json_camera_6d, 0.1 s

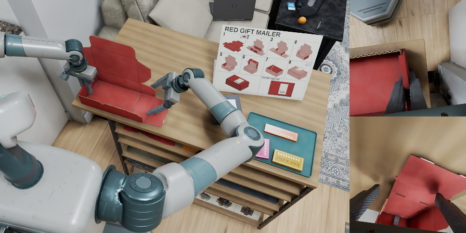R -101 -77 1345, -67 29 69, -9 89 -45, 128. L -395 -117 1378, -2 52 85, -94 -29 15, 9. Base. Camera 2003, 3 -52 -85
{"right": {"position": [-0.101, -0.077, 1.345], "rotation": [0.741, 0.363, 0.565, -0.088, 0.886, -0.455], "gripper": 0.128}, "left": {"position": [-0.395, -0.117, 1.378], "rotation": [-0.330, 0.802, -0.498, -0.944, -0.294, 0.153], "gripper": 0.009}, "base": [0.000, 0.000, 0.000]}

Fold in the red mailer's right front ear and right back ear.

{"right": {"position": [-0.114, -0.033, 1.321], "rotation": [0.783, 0.277, 0.557, -0.004, 0.898, -0.441], "gripper": 0.128}, "left": {"position": [-0.395, -0.117, 1.377], "rotation": [-0.330, 0.802, -0.499, -0.944, -0.295, 0.151], "gripper": 0.004}, "base": [0.000, 0.000, 0.000]}
